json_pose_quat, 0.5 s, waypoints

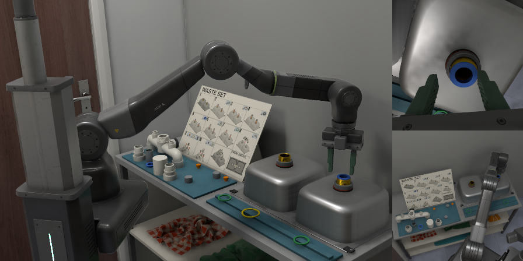R 237 -715 169, 0 0 -100, -22 -98 0, 50. Base. Camera -1185 -648 781, 91 24 -33, 24 -97 -5
{"arm": {"position": [0.237, -0.715, 0.169], "rotation": [0.001, -0.994, 0.112, 0.000], "gripper": 0.050}, "base": [0.000, 0.000, 0.000]}

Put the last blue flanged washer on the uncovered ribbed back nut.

{"arm": {"position": [0.312, -0.539, 0.186], "rotation": [-0.002, -1.000, 0.017, 0.000], "gripper": 0.053}}
